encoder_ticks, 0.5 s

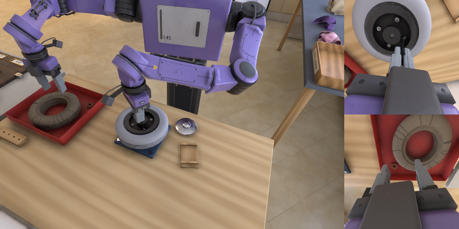R joints 126 86 58 112 -49 -114 62, 430 -420 171, 0 0 -100, 0 -100 0, 56. L joints 73 1 111 79 -61 -135 -104, 479 -76 147, 0 0 -100, 72 70 0, 8. Torso joints 713. Base. Camera 888 120 637, -67 -13 -73, -21 98 2
3480,3032,2711,3321,1487,756,2755,56,2877,2058,3315,2944,1349,517,862,8,713,0,0,2048

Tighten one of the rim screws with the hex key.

3480,3031,2711,3321,1487,756,2756,56,2879,2063,3315,2947,1352,515,862,0,713,0,0,2048
